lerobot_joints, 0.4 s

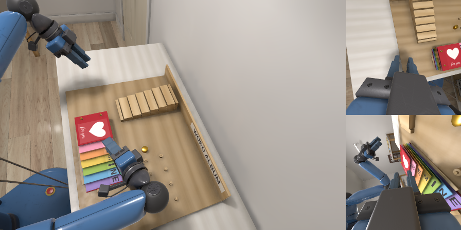R joints -4 13 75 73 -106 -9, 436 16 91, -34 90 -28, 13 -25 -96, 22. L joints 39 -8 131 30 -102 -47, 413 343 144, 54 -20 -82, -34 -94 0, 24. Torso joints 683. Base. Camera 444 -284 692, 30 49 -82, 93 -34 14
{"right_j1.pos": -4.1, "right_j2.pos": 13.1, "right_j3.pos": 74.9, "right_j4.pos": 72.6, "right_j5.pos": -105.6, "right_j6.pos": -8.6, "right_grip.pos": 23, "left_j1.pos": 38.6, "left_j2.pos": -7.6, "left_j3.pos": 131.2, "left_j4.pos": 30.0, "left_j5.pos": -102.0, "left_j6.pos": -46.7, "left_grip.pos": 25, "t1.pos": 682.7, "forward.pos": 0.0, "left.pos": 0.0, "turn_left.pos": 0.0}

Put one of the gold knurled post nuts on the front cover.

{"right_j1.pos": -2.4, "right_j2.pos": 19.1, "right_j3.pos": 77.0, "right_j4.pos": 52.9, "right_j5.pos": -114.2, "right_j6.pos": -33.5, "right_grip.pos": 32, "left_j1.pos": 38.5, "left_j2.pos": -7.7, "left_j3.pos": 131.4, "left_j4.pos": 29.8, "left_j5.pos": -101.9, "left_j6.pos": -46.6, "left_grip.pos": 25, "t1.pos": 682.7, "forward.pos": 0.1, "left.pos": -0.1, "turn_left.pos": 0.0}
